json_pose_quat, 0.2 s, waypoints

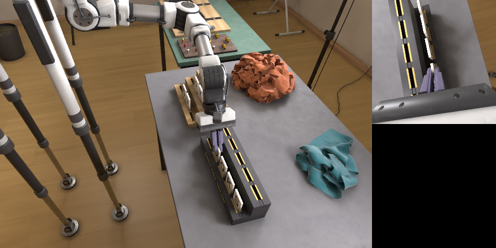R 532 -495 79, -5 -43 -90, -99 11 0, 5. Base. Camera 270 -933 710, 24 65 -72, 94 -34 0
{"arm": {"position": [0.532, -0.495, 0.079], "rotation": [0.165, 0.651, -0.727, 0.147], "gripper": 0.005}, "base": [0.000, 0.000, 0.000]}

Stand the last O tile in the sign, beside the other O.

{"arm": {"position": [0.532, -0.495, 0.078], "rotation": [0.165, 0.651, -0.727, 0.146], "gripper": 0.017}}
